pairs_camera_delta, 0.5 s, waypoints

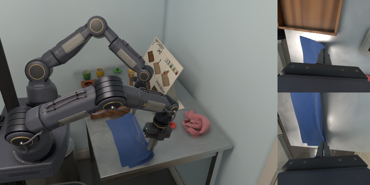R 52 240 1156, -29 84 46, 90 8 42, 2. L -31 98 1364, -29 84 45, 90 8 42, 2. Base. Camera 900, 2 -83 -56

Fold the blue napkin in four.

R: position x=+34 y=+22 z=+30 rotation rx=-2.1 ry=-3.4 rz=+4.9 grip=+20 | L: position x=+34 y=+23 z=+29 rotation rx=-1.6 ry=-3.3 rz=+4.8 grip=+19 | base forward=+0 left=+0 turn_left=+0.0
